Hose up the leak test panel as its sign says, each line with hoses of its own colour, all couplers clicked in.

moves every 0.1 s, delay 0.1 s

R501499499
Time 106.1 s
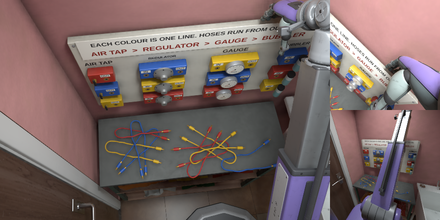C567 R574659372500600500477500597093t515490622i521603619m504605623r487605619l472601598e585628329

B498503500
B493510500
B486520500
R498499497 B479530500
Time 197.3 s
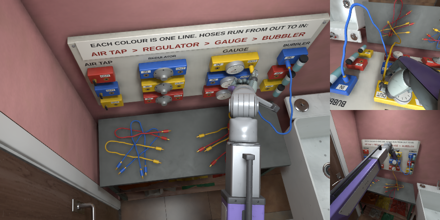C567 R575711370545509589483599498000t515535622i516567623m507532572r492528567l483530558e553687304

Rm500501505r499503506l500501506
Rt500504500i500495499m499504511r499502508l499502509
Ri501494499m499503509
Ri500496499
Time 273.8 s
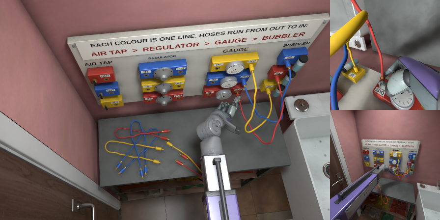C567 R574761372553489584517598502000t518540621i518563623m507532570r492529564l483531556e541738307

R499497507500499500500
hold
R500498503
hold
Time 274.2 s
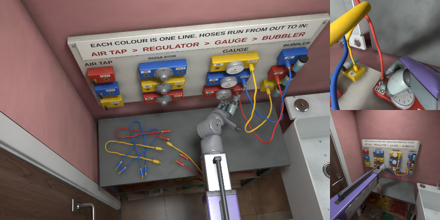C567 R574761373552490585517599501000t518540621i518564623m507532570r492529564l483531556e541737308

hold
R500499501t502513494i500485496
R500499500t500501500i500501500r500500501l500500501
Rt500499500r500500501l500500501
R501500500500500499500r500500499l501500500
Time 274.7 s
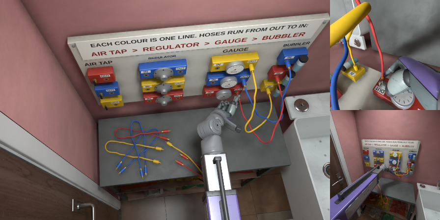C567 R574761373552490585517598502000t518540621i518565623m507532570r492529564l483531556e541737307

R502502496500498495500t500499500i500499500r500500499l500500499
R504503492500495490500t500499500i500499500
R504504490500494488500t500495500i500503501
R504504490500494489500
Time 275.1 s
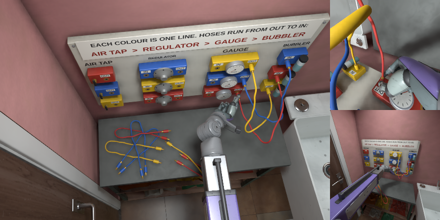C567 R574761372548486586524597502000t518538621i518567623m507532570r492529564l482531556e541740305

R503502493500496493500t500497500
Rt499496500i499500500m500501507r500500503l500501504
Rt499496501i498498500m500501511l500500506
R500500500t498496501i498497500m500503512r499501509l500500510
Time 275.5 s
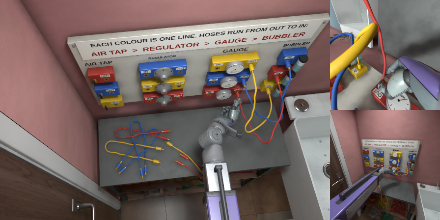C567 R575762370542482589534594504002t517534621i518569623m507532571r492529565l482531557e543743301

Rm500503509l501499508
Rt498503500i499496499m500503507r499502509l500502509
Rt499505500i500494499r500502505
Rt500505500i500497500
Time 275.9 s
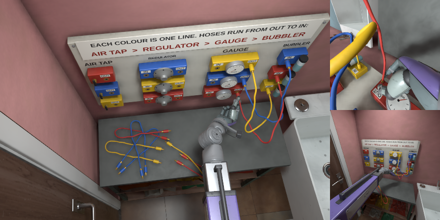C567 R575763370542482589534594504005t515531622i516566623m507535585r491530575l482531567e542743301

Rt500504500i500501500
Rt500504500i500501500
Rt500504500i500497500
Rt500504500i500498500
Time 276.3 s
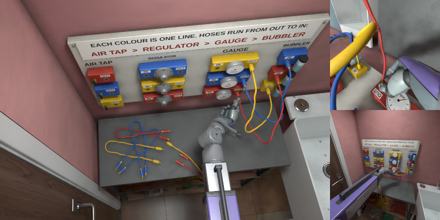C567 R575763370542482589534594503000t515536622i516563622m507536587r491532578l482533570e542743301

Rt500500499i500501500
Ri500498500
Ri501496499
Rt500499500
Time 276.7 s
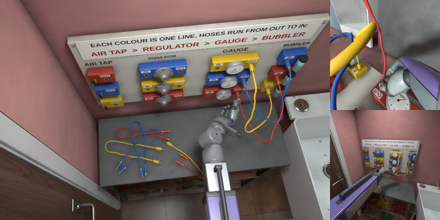C567 R575762370542482589534594504000t515537622i516562622m507536587r491532578l482533570e542743301

Ri500499500
Rt501510497i501491498m500499498r500499498l501500499
Rt502518493i503483495m500498496r500499496l501499496
Rt501511496i502489497m500498496l502499496
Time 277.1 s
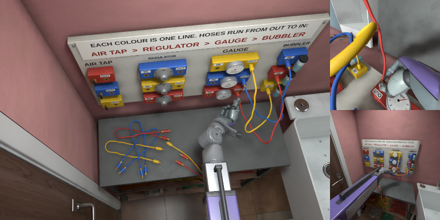C567 R575763370542482589534594503000t515538621i516559622m507536587r491531578l482532570e542743301

Rt501512496i502489497m500498496r500499496l502499496
Rm500498496r500499496l502500496
Rt501513496m500498496r500499496l501499496
Ri500489496m500498496r500499496l501499496
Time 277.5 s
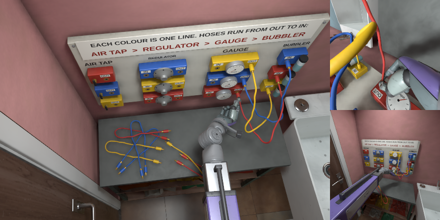C567 R575762370542482589534594504000t516539622i518557621m507534583r492530574l483531564e542743301

R500498500i500488496m500499496r500499496l500499496
R499497501m500499496r500499496
R499497503t501513495m500499496r500499496l500500498
R499497506t502515494i503485495m500499496r500499496l500501498
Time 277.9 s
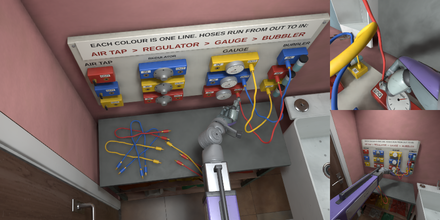C567 R574762370542482589534594504000t515540622i516558621m506533579r492529569l483530559e542743301

R498497509t502518493i503482494m501499496r500500496
R498497511t502520491i503480492m501499496
R498497512t502522489i503477491m500499496r500500497
R499496512t501524488i502475489m500500496r500501497
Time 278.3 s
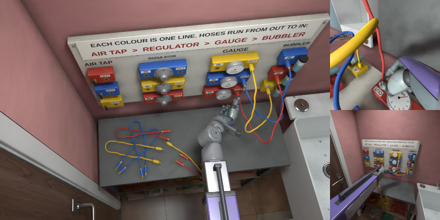C567 R574761371542482589534594503000t517540622i519558622m507532575r492528565l483531557e542742303

R499496511t501524488i499473488
R498497512t502524488m500500497
R497500513m500500498
hold
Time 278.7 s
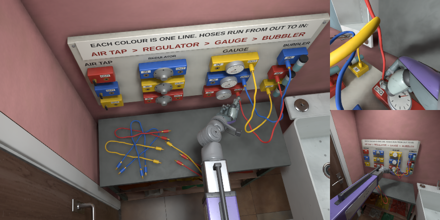C567 R574761371543482588534594503000t516542621i518559622m507532571r492529564l483531557e541742303

R498500513
R498500513
hold
hold
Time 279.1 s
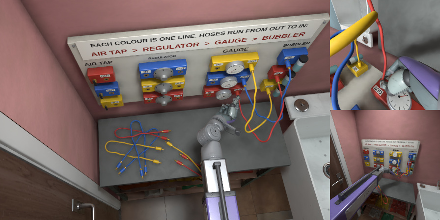C567 R574761372543482589534594503000t516542621i517559622m507532570r492529564l483531557e541742304

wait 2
R499499506
R500499501
R501500498
R501500495
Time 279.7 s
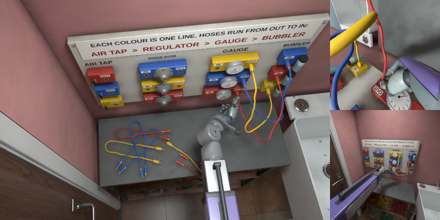C567 R574761372542482589534594503000t515542621i517559622m507532570r492529564l483531557e541742303

R501499494
R501499495t503521489i504474490l501500500
Rt504524487i505472488
hold
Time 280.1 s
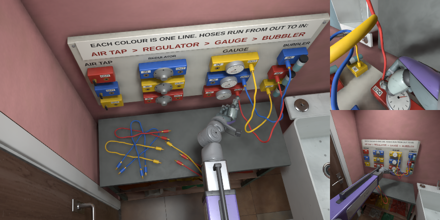C567 R574762371542482589534594504000t515542621i517559622m507532570r492529564l483531556e542742302

hold
R500499498t504521489i504475490m500500501r499500500l500500502
R500499500t502508495i501489496m500500503r499500503
Rt501491500i499504501m500502509r499501510l500499509
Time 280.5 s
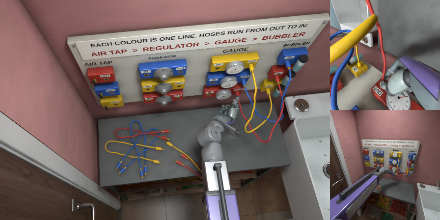C567 R574762371542482589534594504000t514541621i516558622m507532570r492529564l483531557e542742302

R500500499t501486501i499510501m500502510r500501507l500501512
Rt501485501i499511501m500503509
Rt500491501m499503508r500501503
R500500496t500497500i500502500m499502506r499501503
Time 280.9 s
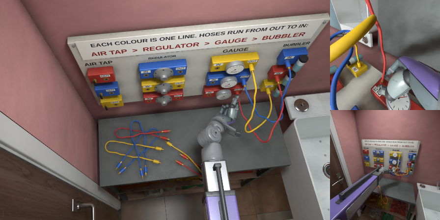C567 R574762371542482589534594504009t515527622i515568623m507535582r492530573l482531567e542743302

R499500490r499501503l500501502
R498501483i500499500r500501502l500501502
R497500478
R493494473r500500501
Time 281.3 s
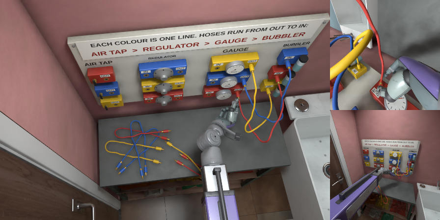C567 R573762367542482589534594503011t515526622i515569623m506537586r491532577l481532570e541743299

R491488472l501500501
R493490481
R498495493
hold
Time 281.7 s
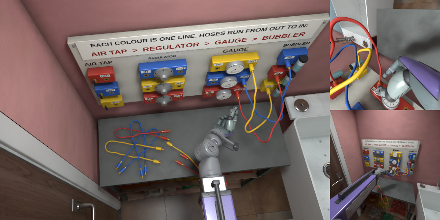C567 R570759358542482589534594503011t515526622i515569623m506537586r491532578l482532570e539740289

hold
hold
hold
R498504499500498496500t500501500i500499500
R496509498500495492500
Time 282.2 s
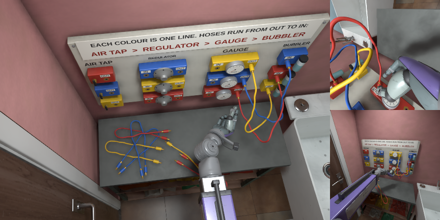C567 R570759358542482589534594503011t515526622i515569623m506537586r491532578l482532570e539740289

R494514498499492489500
R493516498499490488500
R492519498498488486500
R491519498498487485500
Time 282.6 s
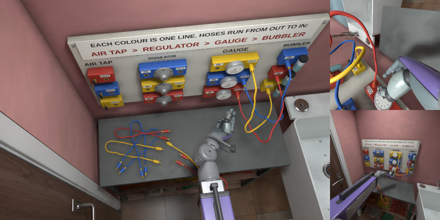C567 R567764358530478593546589506010t515527622i515568623m506537586r491532578l482532570e539747287

R491520498497486485500
R490519499497485486500
R490519499496485487500
R489519500496486487500
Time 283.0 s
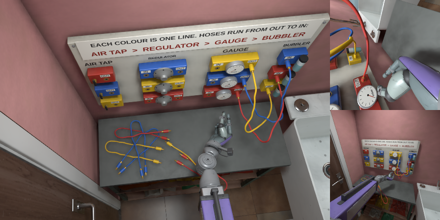C567 R562772358507477597561578514010t515527622i515568623m506537586r491532578l482532570e541757282

R488519500495486487500
R487519501495485487500
R486518501495484487500
R486517501495485488500
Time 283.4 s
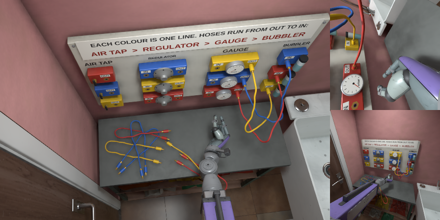C567 R556780358483485597571566523010t515527622i515568623m506537586r491532578l482532570e543763280

R485517500494485488500
R484516500494485488500
R483514499494484488500
R483513499494485488500
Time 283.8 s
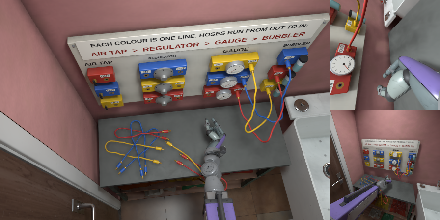C567 R549788358461497592576556534010t515527622i515568623m506537586r491532578l482532570e546767279

R483512498494485487500
R481511497494485487500
R480509495494485488500
R480508494493485488500
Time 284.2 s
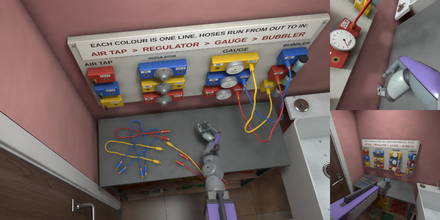C567 R541794358444513581577546546010t515527622i515568623m506537586r491532578l482532570e547768280

R480507494493486487500
R480506493493486486500
R480504492493486486500
R481504491493487486500
